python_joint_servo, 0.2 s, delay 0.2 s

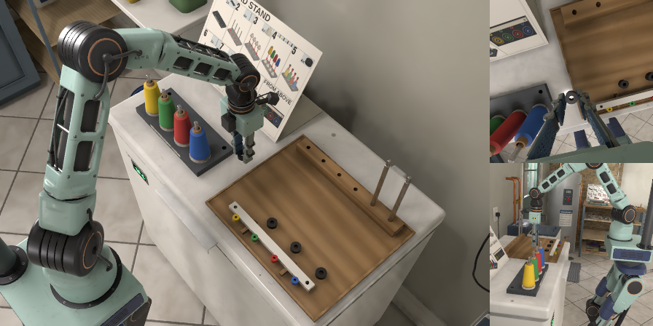R joints -30 35 -34 103 25 49 -10, 519 33 119, 0 -1 -100, -9 -100 1, 27. Torso joints 399. Base. Camera -35 -553 1209, 40 42 -82, 72 -70 -1
arm.servo_j([-0.528, 0.613, -0.598, 1.798, 0.428, 0.862, -0.175])
arm.gripper.move(0.027)
torso.move(0.399)
base.move(0.000, 0.000, 0.000)

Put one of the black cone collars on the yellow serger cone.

arm.servo_j([-0.661, 0.670, -0.610, 1.599, 0.427, 1.005, 0.016])
arm.gripper.move(0.017)
